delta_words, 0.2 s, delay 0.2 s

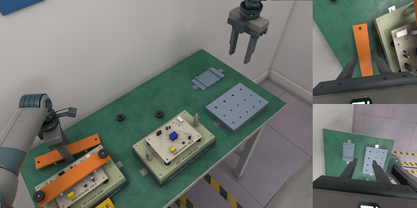R 269 616 729, 0 100 0, 61 0 -79, 60. L -389 778 443, 0 100 0, 40 0 -91, 68. Base. Camera 819, -6 77 64, 100 7 0

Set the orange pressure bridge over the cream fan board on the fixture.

R right 0 tipaway 0 L down 7 tipaway 0 B500500500
